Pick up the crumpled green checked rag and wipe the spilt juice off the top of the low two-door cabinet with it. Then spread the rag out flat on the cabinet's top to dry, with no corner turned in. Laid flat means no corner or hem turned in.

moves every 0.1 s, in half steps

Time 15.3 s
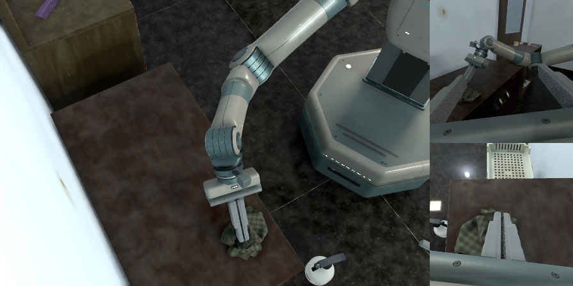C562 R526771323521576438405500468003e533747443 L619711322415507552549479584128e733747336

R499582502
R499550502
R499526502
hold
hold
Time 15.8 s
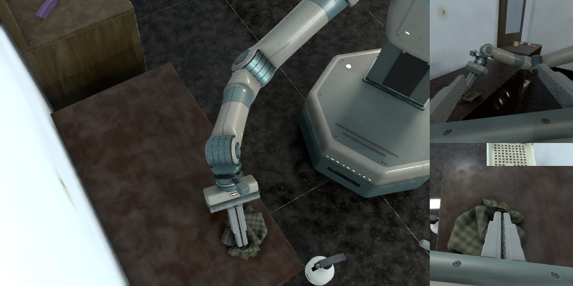C562 R526780324521576439405500468003e534751444 L619711322415507552549479584128e733747336

hold
hold
hold
R498500510
R497500529500502500500
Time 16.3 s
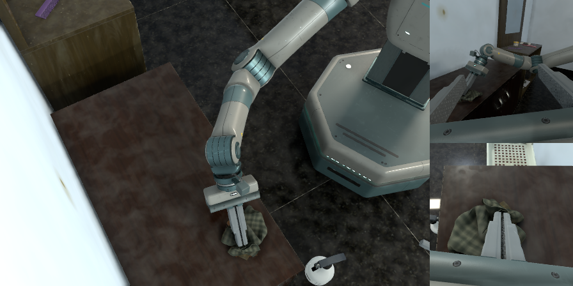C562 R525780324521576439405500468003e534751444 L619711322415507552549479584128e733747336

R490500554500504500500
R487500577500506500500
R494498586501506498500
R518498577
R542500550500498500500
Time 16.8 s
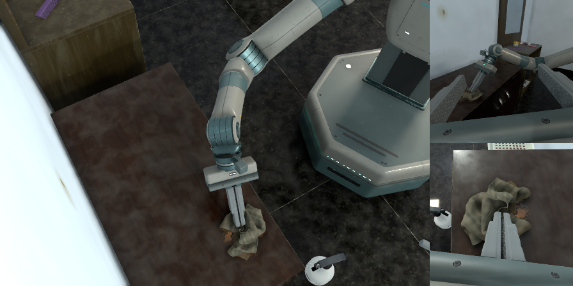C562 R525780338518576438404500471003e531756457 L619711322415507552549479584128e733747336

R562502507500494500500
R568502468500490500500
R566500436501488498500
R559500421500488500500
R553500414500490500500
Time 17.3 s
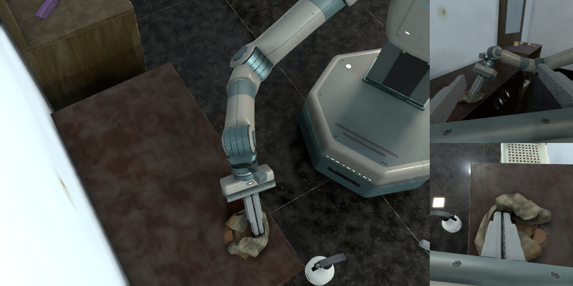C562 R537781331523576440406500465003e534756452 L619711322415507552549479584128e733747336

R545502413500490500500
R527500414
R502502434
R471502477499504502500
R448500521499508502500
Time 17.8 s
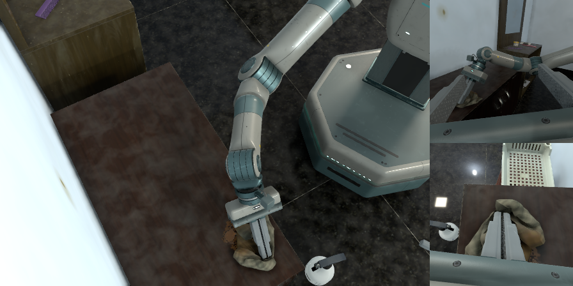C562 R540781317525577441408500462003e539751437 L620711322415507552549479584128e733747336

R437502558499510502500
R436500580500510500500
R442500586500510500500
R441500588500512500500
R442502586500512500500
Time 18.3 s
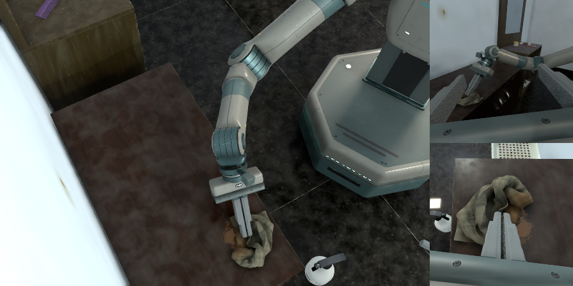C562 R528781332520576439405500469003e532753451 L620711322415507552549479584128e733747336

R441502568500510500500
R444502524500508500500
R459502479
R488502441502500501500
R518502421500496500500
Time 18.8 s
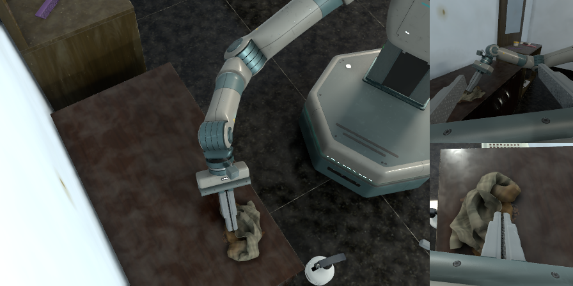C562 R520781332518576438404500472003e529752455 L619711322415507552549479584128e733747336

R540502410
R549502408497494501500
R553502405499494502500
R550500406
R541500407498500499500 L499498502
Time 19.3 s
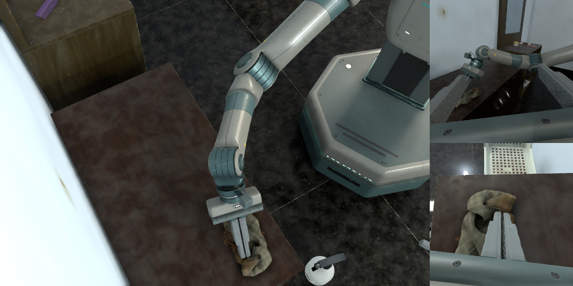C562 R528781314520576438405500469003e536747438 L619711322415507552549479584128e733747336

R523500421496506498500
R489500448494514500500
R461498484494520500500
R447500528496518500500
R444500561 L501498503
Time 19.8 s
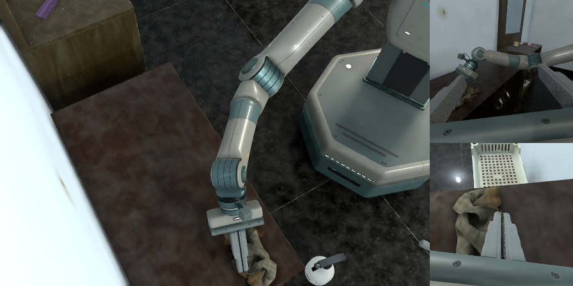C562 R526781307516574435403500477003e539745432 L619711322415507552549479584128e733747336

R444502583502506501500 L501498503
R447502590502504501500
R448504593504504500500
R448504593
R448504593504504500500
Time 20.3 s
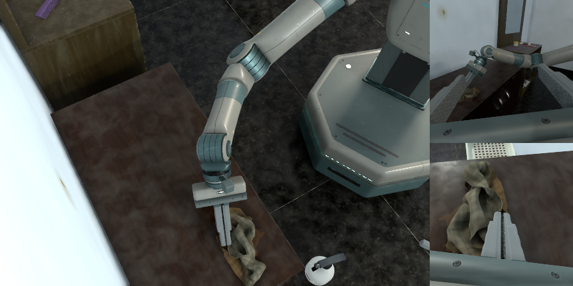C562 R514781326513575435402500481003e531749448 L620711322415507552549479584128e733747336

R448504593
R448504593504504502500
R448504593
R448504593504504500500
R449504589
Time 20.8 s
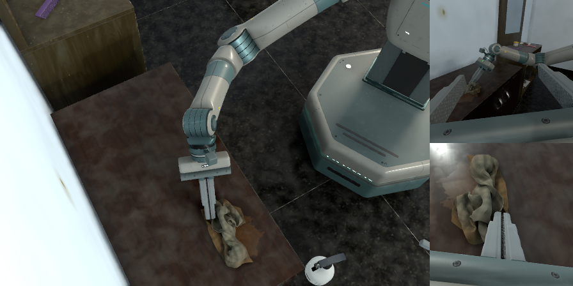C562 R504781343511575435401500483003e524750464 L619711322415507552549479584128e733747336

R456504579504502500500
R466504561
R479504539
hold
hold
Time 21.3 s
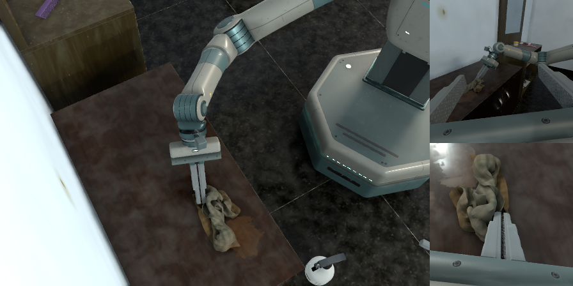C562 R498782353511576436401500484003e521749473 L619711322415507552549479584128e733747336

hold
hold
R494486508502508501500
R489466515502516501500
R482434523502528501500
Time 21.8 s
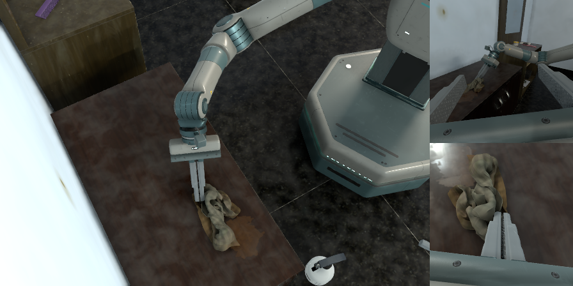C562 R497779354507577436401500489003e520749475 L619711322415507552549479584128e733747336

R478406527500536500500
R471388533500544500500
R469382537500546500500 L501498503
R469380539500548500500e481462503
R468380541500548500500e483460495
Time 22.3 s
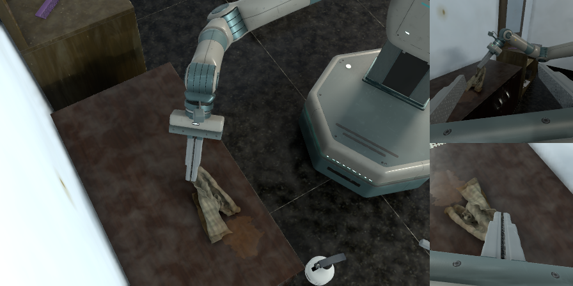C562 R491758361488577437402500519003e516742479 L619711322415507552549479584128e733747336

R466376544499548502500e482456490
R463376547499546502500e480450490
R460374553499540502500e479444493
R459376557497534501500e479444498
R455378561497526503500e480444507
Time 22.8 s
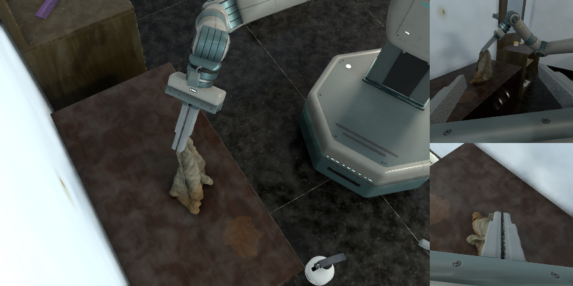C562 R483733371470576442411499546003e512732478 L619711322415507552549479584128e733747336

R452380567494522504500 L502498501
R452384569494518504500
R452384569494516504500
R452388567494514504500
R454394563494512504500
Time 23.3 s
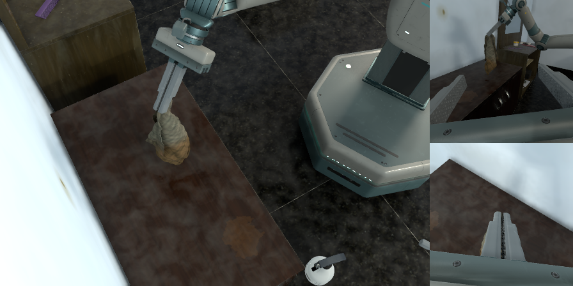C562 R475712383462573443417499555003e508721483 L619711322415507552549479584128e733747336

R462412554496510505500
R472432540497508503500
R483460525
R493480512
hold
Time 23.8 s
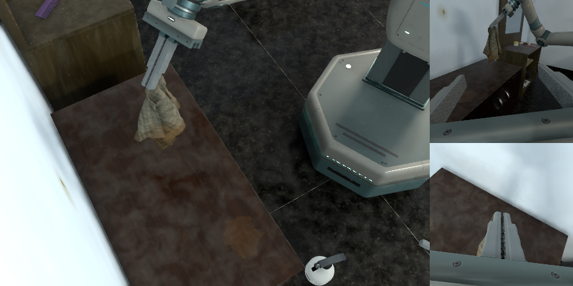C562 R469700390458571444420499559003e506714485 L619711322415507552549479584128e733747336

hold
hold
hold
hold
hold
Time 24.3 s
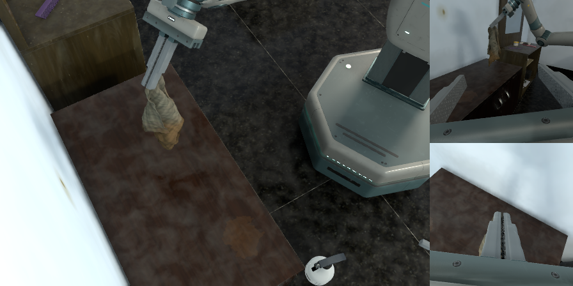C562 R469700390458571444420499560003e506714485 L619711322415507552549479584128e733747336

hold
hold
hold
hold
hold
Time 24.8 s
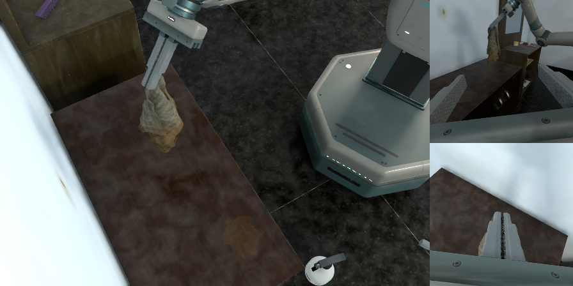C562 R469700390458571444420499560003e506714485 L619711322415507552549479584128e733747336

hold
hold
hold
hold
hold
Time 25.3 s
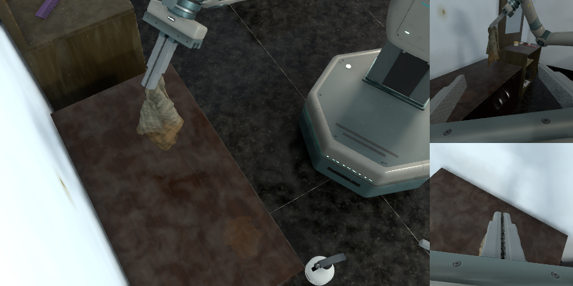C562 R469700390458571444420499559003e506714485 L619711322415507552549479584128e733747336

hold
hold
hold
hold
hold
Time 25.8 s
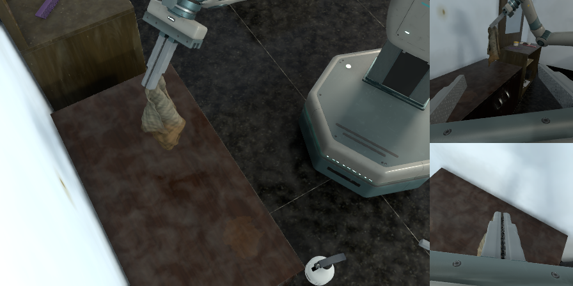C562 R469700390458571444420499559003e506714485 L619711322415507552549479584128e733747336

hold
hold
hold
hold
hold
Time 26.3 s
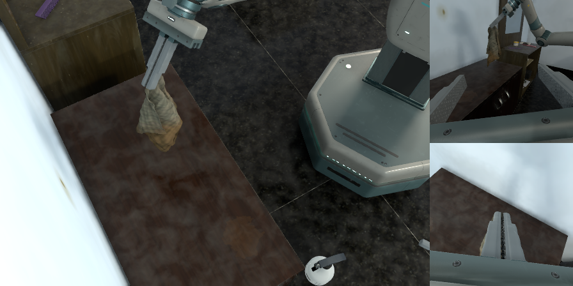C562 R469700390458571444420499559003e506714485 L619711322415507552549479584128e733747336

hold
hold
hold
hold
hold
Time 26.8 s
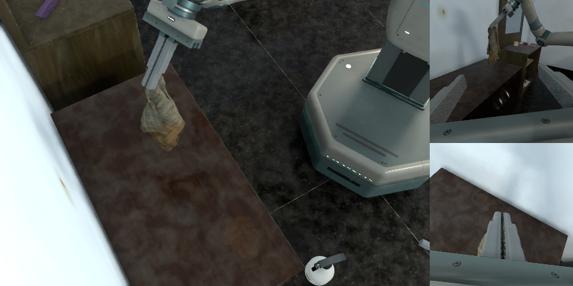C562 R469700390458571444420499559003e506714485 L619711322415507552549479584128e733747336

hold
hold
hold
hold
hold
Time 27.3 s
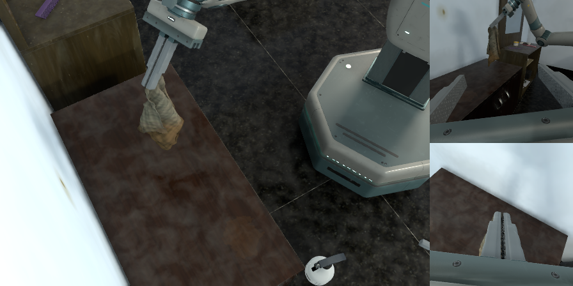C562 R469700390458571444420499559003e506714485 L619711322415507552549479584128e733747336

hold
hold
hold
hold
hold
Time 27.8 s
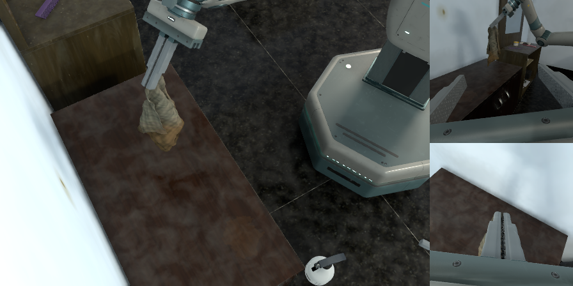C562 R469700390458571444420499559003e506714485 L619711322415507552549479584128e733747336

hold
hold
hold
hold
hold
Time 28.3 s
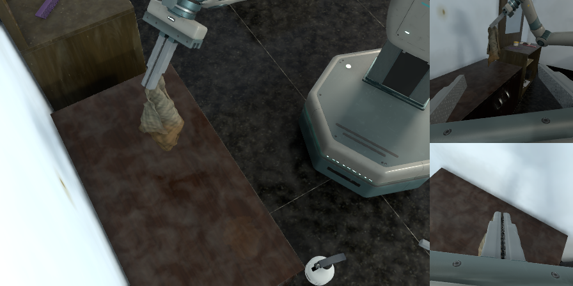C562 R469700390458571444420499559003e506714485 L619711322415507552549479584128e733747336

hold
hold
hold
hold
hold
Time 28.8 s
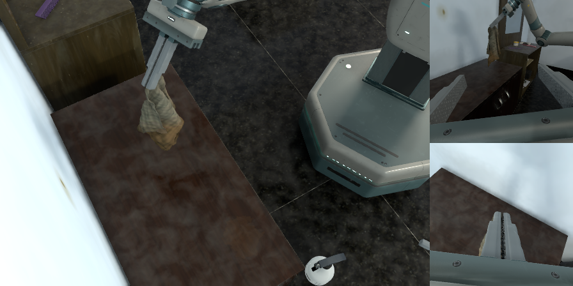C562 R469700390458571444420499559003e506714485 L619711322415507552549479584128e733747336

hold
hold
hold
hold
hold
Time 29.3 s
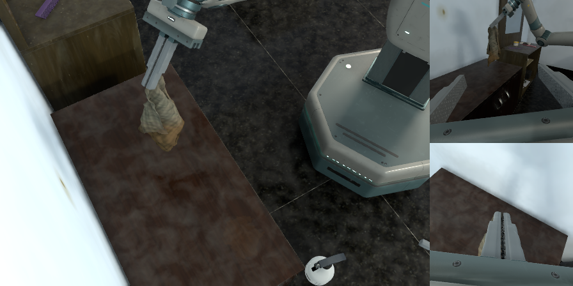C562 R469700390458571444420499559003e506714485 L619711322415507552549479584128e733747336

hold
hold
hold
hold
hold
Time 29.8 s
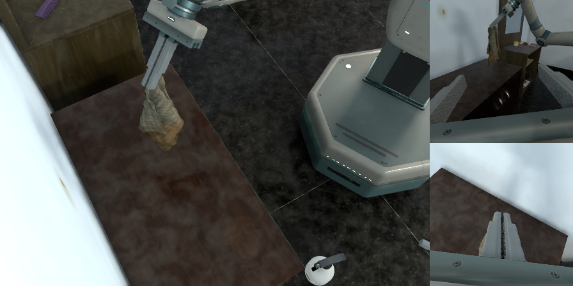C562 R469700390458571444420499559003e506714485 L619711322415507552549479584128e733747336

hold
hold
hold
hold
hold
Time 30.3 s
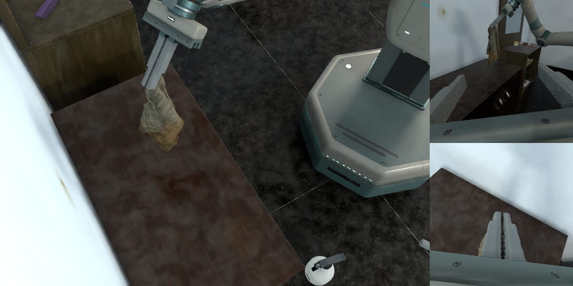C562 R469700390458571444420499559003e506714485 L619711322415507552549479584128e733747336

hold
R491500520
R482502542
R465508574
R453512597e500512587
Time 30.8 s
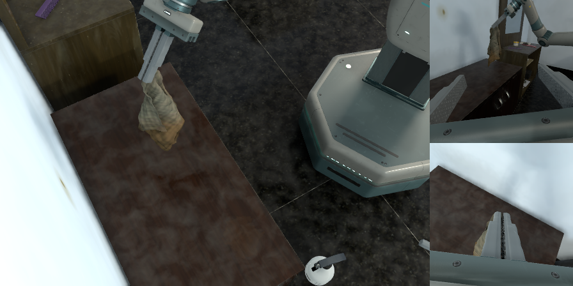C562 R465701397458571444420499559003e506714490 L619711322415507552549479584128e733747336

R445516616500502500500
R442518623
R440518627500504500500
R438516626
R438516626
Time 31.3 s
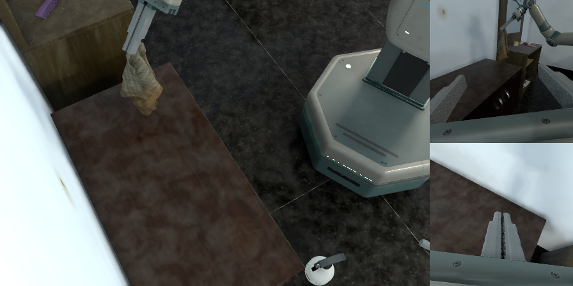C562 R453705422457571444420500561003e508715514 L619711322415507552549479584128e733747336

R443520619
R462540580e525498586
R483564530
R510582472
R526588433
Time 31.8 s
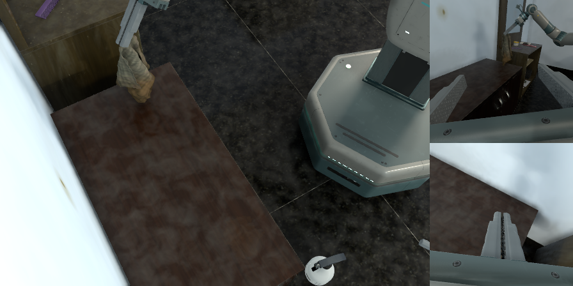C562 R447714432457571444421500561003e512715530 L619711323415507552549479584128e733747336

R540588410
R543588403
R543590403
R542590405500500500500
R541588407501500498500
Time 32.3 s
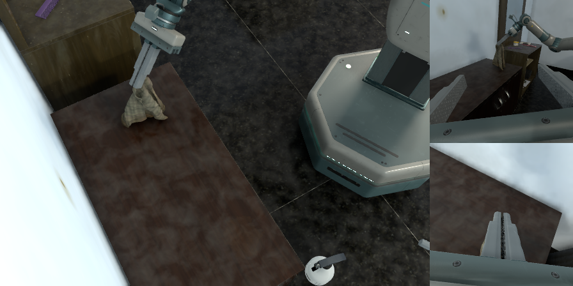C562 R455735412457571445421500561003e512727520 L619711323415507552549479584128e733747336

R541588409503500499500 L502498501
R540588410503500497500
R538590414503500497500
R537590416503500497500
R537590416505500498500
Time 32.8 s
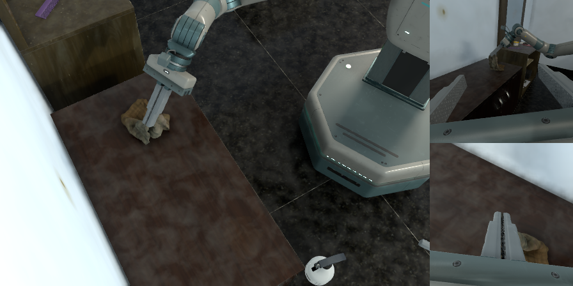C562 R463753394459574446421500561003e514738505 L619711322415507552549479584128e733747336

R535590417506500496500
R536588415
R535586417503500497500
R536582420503500497500
R535574421
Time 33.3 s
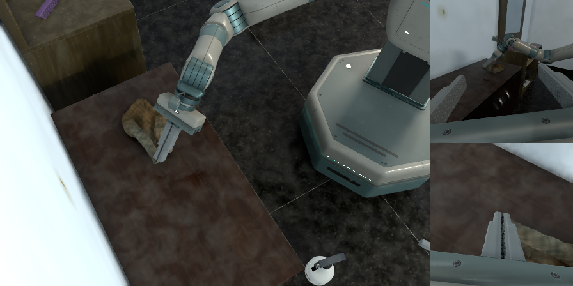C562 R469771377461576449421500561003e518748490 L619711322415507552549479584128e733747336

R533566427
R529554436
R524540447
R516524468
hold
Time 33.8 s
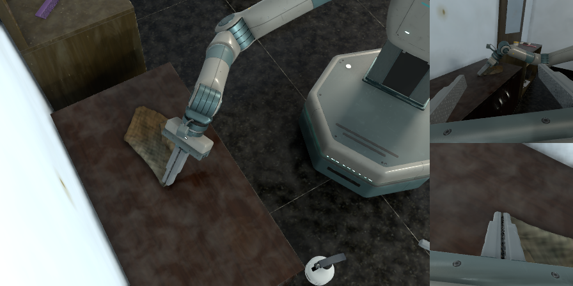C562 R474781366461577449421500561003e522753479 L619711322415507552549479584128e733747336

hold
hold
hold
hold
R500498500500500500532
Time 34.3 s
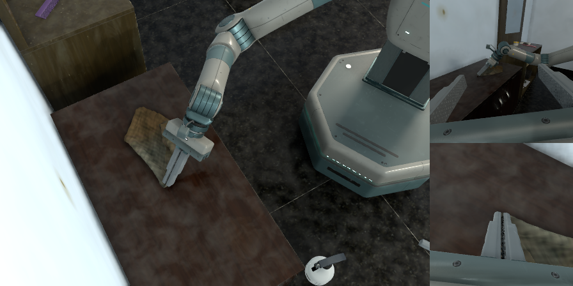C562 R475781366461577449421500561003e522753479 L619711322415507552549479584128e733747336

hold
R500498500
hold
R502486501
R502464501e498494488
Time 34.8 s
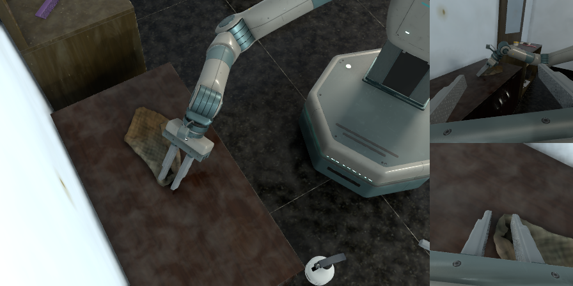C562 R475781366461577449421500561035e522753479 L619711322415507552549479584128e733747336

R500434511500502500509
R500408530
R498394556500504500516
R498392582501504498500
R498396599501506498516
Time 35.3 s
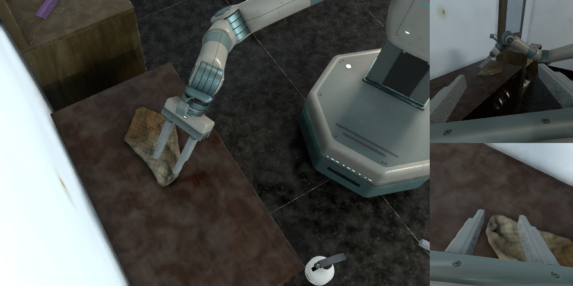C562 R474763375460577450422500562074e519748482 L619711322415507552549479584128e733747336

R497400610503506499500
R498402612503506499515
R498404612503506499500
R498404612503506497516
R500404615503506497500
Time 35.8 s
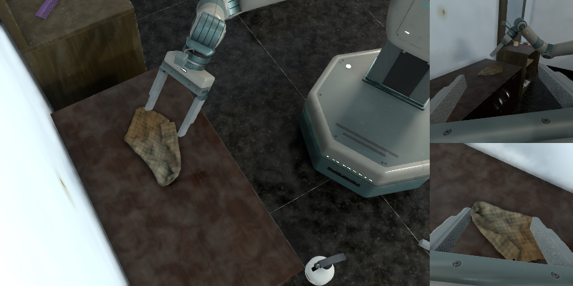C562 R474743396458578453425499566107e513738497 L619711322415507552549479584128e733747336

R498404612503506497515
R499406610501506498500e487448566
R498416597501506498506 L502498501
R500432578501506498500
R499454554
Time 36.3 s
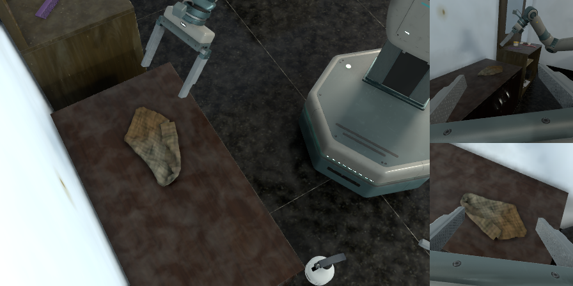C562 R473728415457578455427500568128e511728511 L619711322415507552549479584128e733747336

R500474530
hold
hold
hold
hold
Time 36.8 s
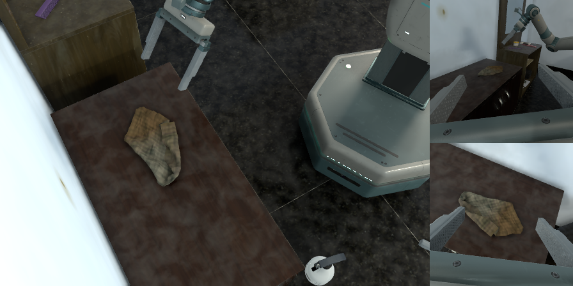C562 R473725418457579456428500569128e510726513 L619711322415507552549479584128e733747336

R495518496500494500479
R487542490500486500460
R475574481499476502460
R467598475497470501460
R462616471497464501460
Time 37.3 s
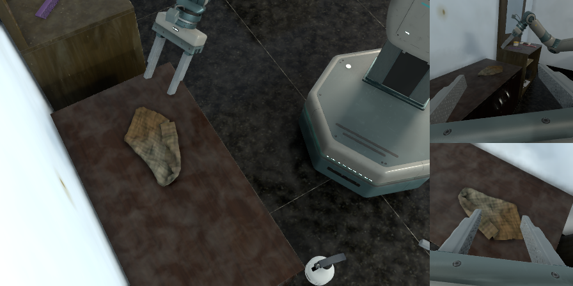C562 R469737415463579450419500559055e512729517 L619711322415507552549479584128e733747336

R460626470497462501460
R459628468497460503460e523556503
R460628470497460503470
R464626472497464503500
R469622476497468503500
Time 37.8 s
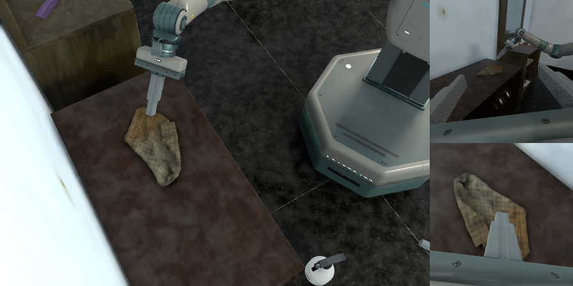C562 R461763409478577441406500535000e516739518 L619711322415507552549479584128e733747336

R479612483497478501500
R490598492
R517572496499494502500
R542548498
R567524496e520526524
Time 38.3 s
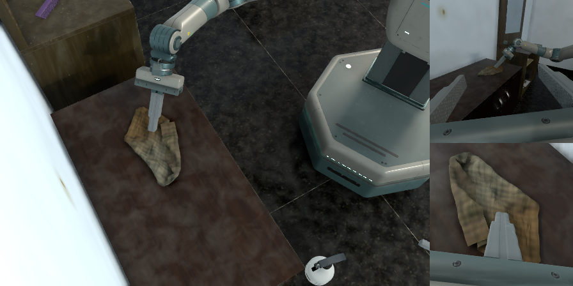C562 R462780407482577438404500528000e520746518 L619711322415507552549479584128e733747336

R582510495
R588504496
R590502497
R591502495
R591502495
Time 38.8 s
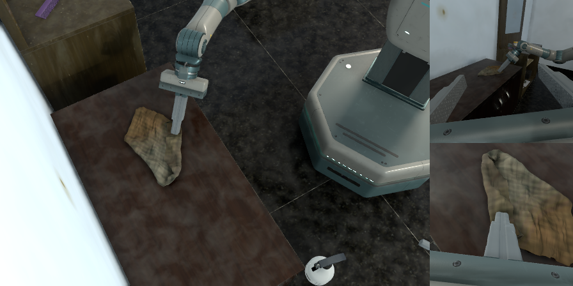C562 R478781406481577438404499528000e523749524 L619711322415507552549479584128e733747336

R591502495
R591498495
R584486496
R573466496501500498514
R543430501501504498500
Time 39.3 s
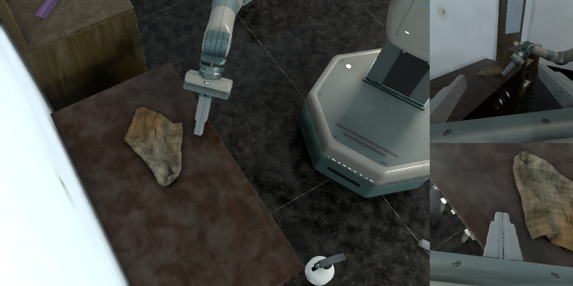C562 R496779405482577439404500528013e525752526 L619711322415507552549479584128e733747336

R509396504501510498540
R476374511501518498534
R455368518503524499540e461450464
R443368522503530499535
R438368524503532499536
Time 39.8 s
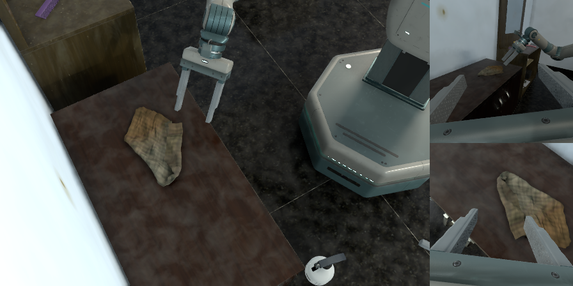C562 R490755408474578443409500542097e519743522 L619711322415507552549479584128e733747336

R438370524503534499500
R442378524503532499516
R455398520503526499500
R465422516502520501500
R481452509
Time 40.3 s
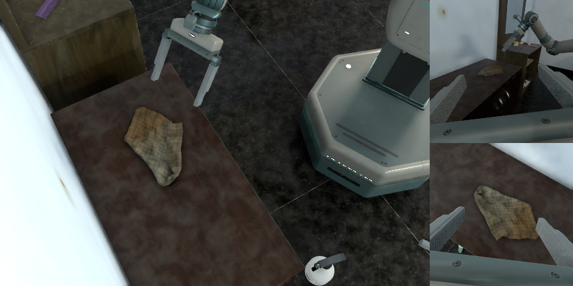C562 R480734411464579450419500558128e512732513 L619711322415507552549479584128e733747336

hold
R497490501500502500500
hold
hold
hold
